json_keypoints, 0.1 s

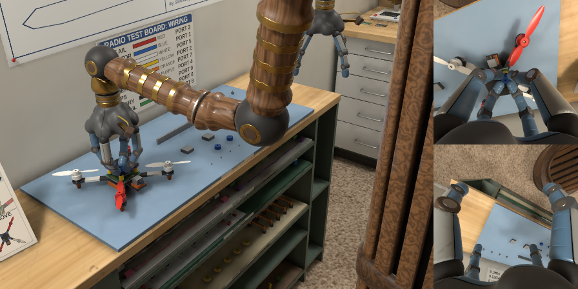R 602 -353 1061, 0 0 -100, 0 100 0, 195, tips 0 -110 179, 109 0 179, 0 109 179, -109 0 179. L 577 389 955, 0 0 -100, -71 70 0, 17, tips 0 18 179, 19 0 179, 0 -19 180, -18 0 180. Base. Camera -449 736 1598, 73 -47 -49, -55 -83 -3
{"right": {"points": [601.9, -353.6, 1180.9, 601.7, -461.2, 1060.8, 601.7, -245.8, 1061.0], "thumb": [0.0, -109.6, 178.9], "index": [109.4, 0.0, 179.0], "middle": [0.0, 109.4, 179.0], "ring": [-109.4, 0.0, 179.0]}, "left": {"points": [576.5, 389.3, 1075.1, 563.5, 402.5, 955.1, 589.8, 376.4, 955.1], "thumb": [0.0, 18.0, 179.4], "index": [19.0, -0.3, 179.3], "middle": [-0.2, -18.7, 179.5], "ring": [-17.5, 0.1, 180.0]}, "base": [0.0, 0.0, 0.000]}

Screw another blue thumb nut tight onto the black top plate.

{"right": {"points": [602.1, -353.4, 1180.9, 601.9, -461.0, 1060.8, 601.9, -245.6, 1061.0]}, "left": {"points": [577.0, 389.1, 1074.9, 569.8, 396.3, 954.9, 584.1, 382.1, 954.9], "thumb": [0.0, 11.6, 175.9], "index": [7.3, -0.3, 173.9], "middle": [-0.2, -8.4, 174.0], "ring": [-8.6, 0.1, 174.1]}, "base": [-0.1, 0.1, 0.000]}
